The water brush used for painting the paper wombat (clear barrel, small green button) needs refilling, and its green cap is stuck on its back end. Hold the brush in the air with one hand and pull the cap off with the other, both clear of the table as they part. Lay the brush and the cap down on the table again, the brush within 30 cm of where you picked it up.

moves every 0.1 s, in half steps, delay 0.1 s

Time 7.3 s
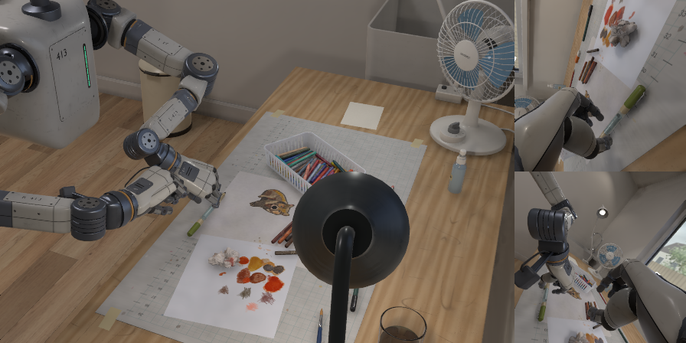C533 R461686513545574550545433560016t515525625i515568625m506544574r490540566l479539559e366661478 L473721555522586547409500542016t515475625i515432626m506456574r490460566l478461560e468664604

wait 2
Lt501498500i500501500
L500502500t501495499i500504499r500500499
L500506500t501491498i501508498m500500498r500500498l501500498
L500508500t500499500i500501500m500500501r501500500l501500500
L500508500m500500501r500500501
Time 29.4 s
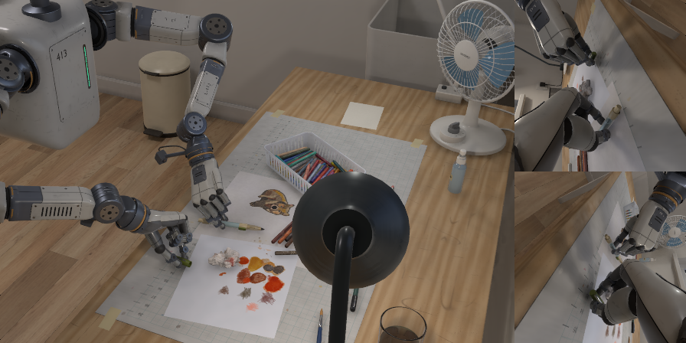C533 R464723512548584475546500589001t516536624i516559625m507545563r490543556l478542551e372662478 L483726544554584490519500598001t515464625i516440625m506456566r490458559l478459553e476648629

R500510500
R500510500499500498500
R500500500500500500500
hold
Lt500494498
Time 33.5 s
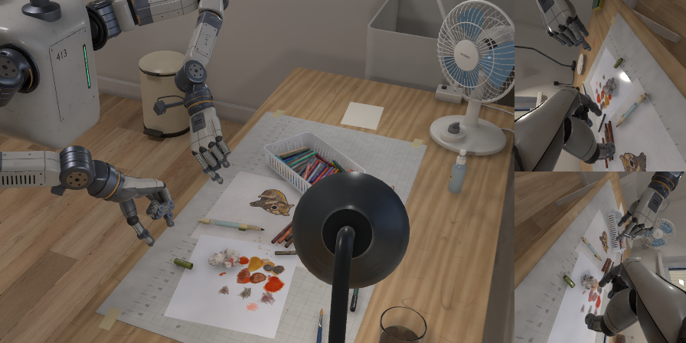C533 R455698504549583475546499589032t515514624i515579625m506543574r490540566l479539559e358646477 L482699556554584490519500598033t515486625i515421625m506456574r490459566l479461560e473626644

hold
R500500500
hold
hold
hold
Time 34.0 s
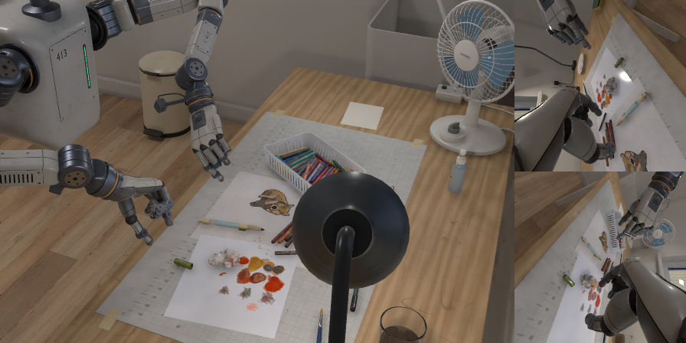C533 R455697503549584475546499589032t515514624i515579625m506543574r490540566l479539559e358646477 L483698557554584490518500598033t515486625i515421625m506456574r490459566l479461560e473626645

hold
hold
hold
hold
hold
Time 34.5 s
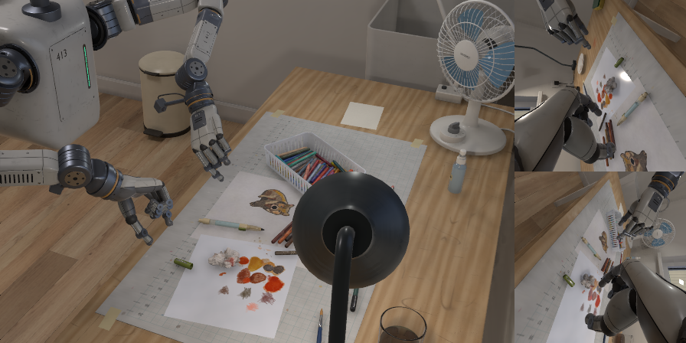C533 R455697503549584475546499589032t515514624i515579625m506543574r490540566l479539559e358646477 L483698557554584490518500598033t515486625i515421625m506456574r490459566l479461560e473626645

done
